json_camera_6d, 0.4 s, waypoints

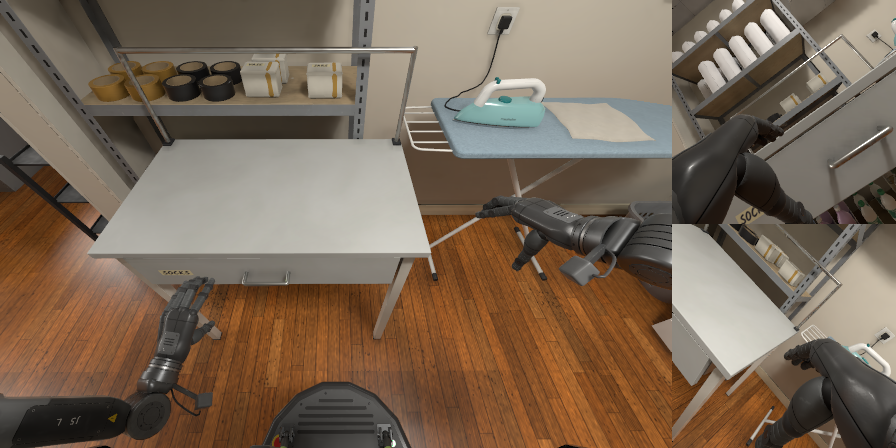R 324 28 522, -10 41 90, -36 -86 35, 96, tips 15 -12 123, 22 106 124, 4 107 126, -13 107 122, -28 104 102. L -304 192 633, 11 -27 96, -8 96 28, 96, tips 15 12 123, 21 -105 124, 4 -106 125, -13 -107 122, -28 -104 102. Base. Head 0 49. Camera 1385, 0 -63 -77
{"right": {"position": [0.324, 0.028, 0.522], "rotation": [-0.927, 0.291, -0.238, -0.362, -0.862, 0.354], "gripper": 0.096, "thumb": [0.015, -0.012, 0.123], "index": [0.022, 0.106, 0.124], "middle": [0.004, 0.107, 0.126], "ring": [-0.013, 0.107, 0.122], "little": [-0.028, 0.104, 0.102]}, "left": {"position": [-0.304, 0.192, 0.633], "rotation": [0.991, 0.109, -0.082, -0.082, 0.957, 0.280], "gripper": 0.096, "thumb": [0.015, 0.012, 0.123], "index": [0.021, -0.105, 0.124], "middle": [0.004, -0.106, 0.125], "ring": [-0.013, -0.107, 0.122], "little": [-0.028, -0.104, 0.102]}, "base": [0.000, 0.000, 0.000], "head": [-0.001, 0.849]}

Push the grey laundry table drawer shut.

{"right": {"position": [0.324, 0.028, 0.522], "rotation": [-0.927, 0.291, -0.238, -0.362, -0.863, 0.354], "gripper": 0.096, "thumb": [0.015, -0.012, 0.123], "index": [0.022, 0.106, 0.124], "middle": [0.004, 0.107, 0.126], "ring": [-0.013, 0.107, 0.122], "little": [-0.028, 0.104, 0.102]}, "left": {"position": [-0.306, 0.193, 0.621], "rotation": [0.988, 0.121, -0.100, -0.095, 0.967, 0.237], "gripper": 0.096, "thumb": [0.015, 0.012, 0.124], "index": [0.021, -0.105, 0.125], "middle": [0.004, -0.106, 0.125], "ring": [-0.013, -0.107, 0.122], "little": [-0.028, -0.104, 0.102]}, "base": [0.000, 0.000, 0.000], "head": [-0.001, 0.848]}
